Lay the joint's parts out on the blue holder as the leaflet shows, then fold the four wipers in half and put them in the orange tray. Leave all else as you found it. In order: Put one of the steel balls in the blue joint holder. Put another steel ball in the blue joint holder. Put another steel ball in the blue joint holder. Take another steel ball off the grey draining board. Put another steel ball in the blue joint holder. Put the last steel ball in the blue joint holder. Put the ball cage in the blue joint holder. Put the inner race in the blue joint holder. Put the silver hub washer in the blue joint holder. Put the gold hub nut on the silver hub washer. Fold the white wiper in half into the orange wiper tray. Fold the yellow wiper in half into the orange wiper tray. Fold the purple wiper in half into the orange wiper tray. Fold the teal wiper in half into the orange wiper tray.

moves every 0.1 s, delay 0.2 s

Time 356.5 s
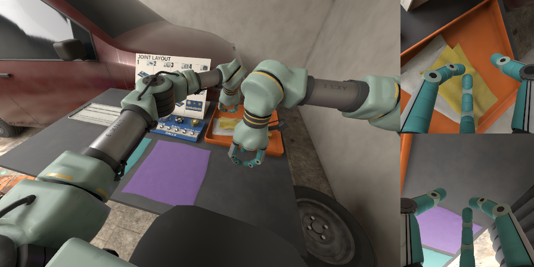C542 R532594322500600500475500403030t500455647i510506647m490506647e597537296 L534604408511589544523454586032t500549647i511494647m490495646e470550340 E518542

R487500499 L468476467492500502500
R486501499 L465477464492500502500
R484502499 L461482463492500502500
R482502499 L459487463493500502500
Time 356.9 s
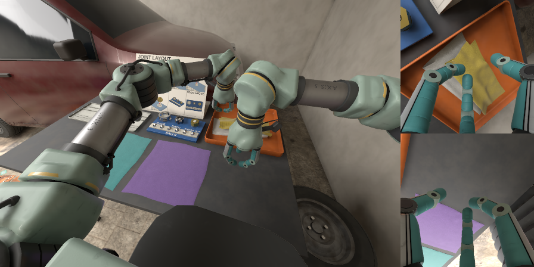C542 R529595323500600500475500403030t500455647i510506647m490506647e594537297 L526597399510592538523461589032t500549647i511494647m490495646e459543341 E518542

R480502499 L456493464493500502500
R479503499 L455497465493500502500
R478504499 L454500465493500502500
R477504499 L454500465493500502500
